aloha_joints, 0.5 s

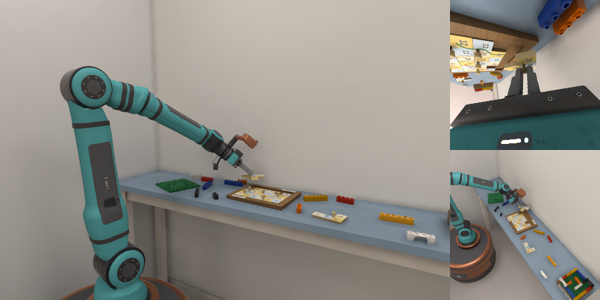R joints 20 -11 127 -57 36 80, 564 -300 82, 38 -66 -64, 87 50 0, 10. Camera -596 -708 373, 90 41 -15, 42 -91 0
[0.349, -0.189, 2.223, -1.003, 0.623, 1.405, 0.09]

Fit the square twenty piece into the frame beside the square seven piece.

[0.397, -0.075, 2.118, -1.030, 0.911, 1.674, 0.00]
